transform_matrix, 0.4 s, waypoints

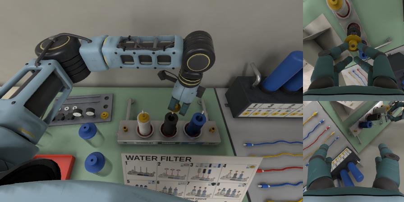R 375 -436 1254, 12 47 -88, 34 81 48, 112, tips 19 -66 131, 19 66 131, -19 66 131, -19 -66 131. L 397 -27 1089, 0 0 -100, 95 -31 0, 16, tips 19 15 131, 19 -17 131, -19 -9 129, -19 8 129. Base. Head 13 56. Camera 123 13 1501, 55 13 -83, 22 -98 0
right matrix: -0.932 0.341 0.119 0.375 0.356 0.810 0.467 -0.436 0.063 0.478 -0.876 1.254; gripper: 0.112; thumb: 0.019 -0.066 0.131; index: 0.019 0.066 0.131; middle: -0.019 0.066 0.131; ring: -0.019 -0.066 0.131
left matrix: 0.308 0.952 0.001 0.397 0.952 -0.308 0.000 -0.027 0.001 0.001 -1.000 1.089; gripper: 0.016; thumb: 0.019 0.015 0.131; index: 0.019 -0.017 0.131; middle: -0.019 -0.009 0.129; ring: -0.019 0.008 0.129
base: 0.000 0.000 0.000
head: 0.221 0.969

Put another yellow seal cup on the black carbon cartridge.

right matrix: -0.932 0.342 0.120 0.375 0.356 0.810 0.466 -0.436 0.062 0.477 -0.877 1.254
left matrix: 0.308 0.951 0.001 0.399 0.952 -0.308 0.001 -0.026 0.001 0.001 -1.000 1.063; gripper: 0.001; thumb: 0.019 0.013 0.130; index: 0.019 -0.013 0.130; middle: -0.019 -0.013 0.130; ring: -0.019 0.011 0.130
head: 0.223 0.969
